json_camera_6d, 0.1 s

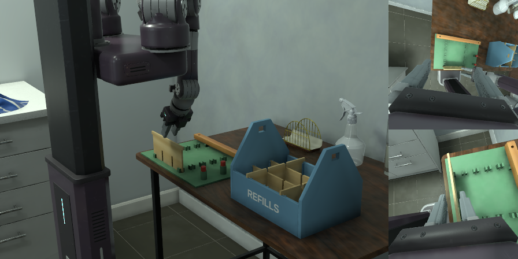R -87 8 1840, -29 62 73, 85 -18 50, 30. L -120 -351 1952, 41 89 18, 43 -2 -90, 94. Base. Camera 701, -3 -95 -30
{"right": {"position": [-0.087, 0.008, 1.840], "rotation": [-0.444, -0.763, 0.470, 0.847, -0.185, 0.499], "gripper": 0.030}, "left": {"position": [-0.120, -0.351, 1.952], "rotation": [0.801, -0.448, 0.397, 0.434, -0.023, -0.901], "gripper": 0.094}, "base": [0.000, 0.000, 0.000]}

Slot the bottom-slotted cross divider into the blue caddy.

{"right": {"position": [-0.088, 0.011, 1.843], "rotation": [-0.443, -0.764, 0.469, 0.847, -0.185, 0.499], "gripper": 0.030}, "left": {"position": [-0.121, -0.351, 1.952], "rotation": [0.801, -0.448, 0.398, 0.434, -0.024, -0.901], "gripper": 0.094}, "base": [0.000, 0.000, 0.000]}
